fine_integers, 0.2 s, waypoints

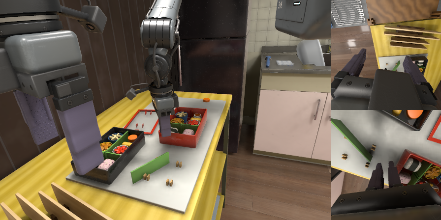R 401 44 949, 0 0 -100, 43 -90 0, 16. L 420 420 1151, 0 0 -100, 90 -43 0, 94. Base. Camera 244 593 1279, 24 -88 -41, -97 -23 -8
40137,4387,94878,30626,6965,-72,1619,41965,41960,115074,-26499,-16794,-21,9400,0,0,0

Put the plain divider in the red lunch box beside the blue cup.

42242,12271,94464,28773,12688,-54,1619,41959,41915,115085,-26549,-16713,-23,9400,-30,30,-1
